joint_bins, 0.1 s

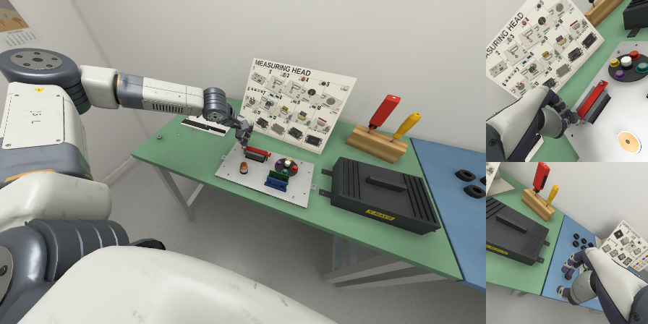R joints 124 105 -101 128 76 -82 35, 395 -454 188, 0 0 -100, 98 -21 0, 28, tips 15 26 125, 24 68 125, 7 68 125, -10 40 66, -21 40 60. L joints 112 55 -124 111 69 -42 46, 568 216 73, 1 1 -100, -93 37 -1, 0, tips 8 -41 122, 17 -57 125, 5 -50 124, -10 -43 56, -22 -42 51. Torso joints 618. Base. Head 23 49. Camera 123 33 506, 60 25 -76, 39 -92 0

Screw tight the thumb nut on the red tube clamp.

128 128 128 128 128 128 128 73 128 128 128 128 128 128 128 128 128 128 128 128 128 128 128 128 128 128 128 128 128 128 0 128 128 128 128 128 128 128 129 127 128 128 128 128 128 128 128 128 128 128 128 128
